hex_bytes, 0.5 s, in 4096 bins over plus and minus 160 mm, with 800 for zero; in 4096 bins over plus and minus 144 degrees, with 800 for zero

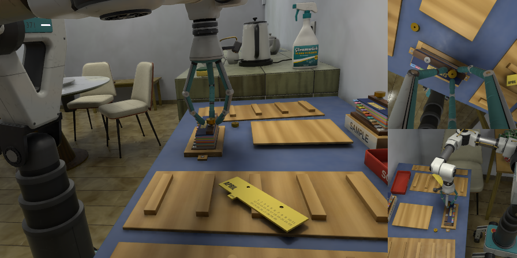R 26 205 674, 0 100 0, -18 0 -98, 30, tips 0 -21 199, 19 11 199, -19 11 200. Camera 1084, -3 32 95, 100 8 0

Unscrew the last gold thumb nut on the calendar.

805800802801804B95D33800800800800800800800800800
